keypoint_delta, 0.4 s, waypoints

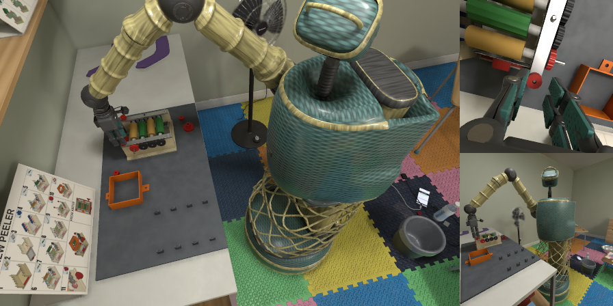R -503 857 718, 0 100 -1, 23 -1 -97, 33. Base. Camera 1012, -3 81 59, 100 4 0

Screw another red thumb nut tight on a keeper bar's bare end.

R480496459479500490523500512 B500500500
